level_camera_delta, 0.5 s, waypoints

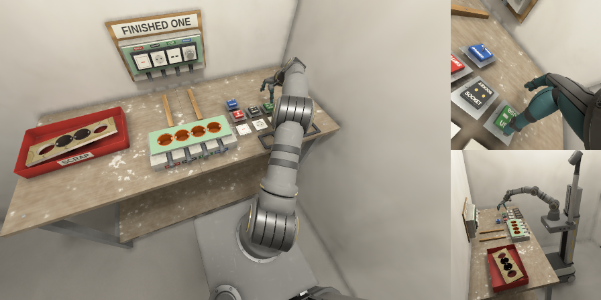R 200 545 703, 0 100 0, -35 -1 94, 81, tips 13 -9 104, 20 85 106, 6 88 105. Base. Camera 643, 0 82 57, 100 0 0

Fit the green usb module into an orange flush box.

R498501501500500500500t500500500i500502499m500500500 B484482500
